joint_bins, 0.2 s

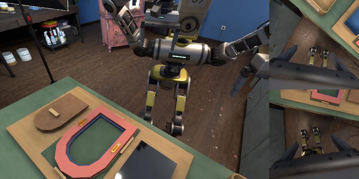R joints 158 29 -113 90 -33 105 -123, 318 -128 1119, 0 0 -100, 0 -100 0, 110. L joints 142 20 -130 62 -41 101 -151, 486 188 1066, 0 0 -100, 0 -100 0, 110. Torso joints 235. Base. Camera 860 -123 1333, -76 -12 -64, -19 98 4

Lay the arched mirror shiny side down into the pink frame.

128 128 128 128 128 128 128 255 127 127 128 126 128 128 127 255 128 128 128 128
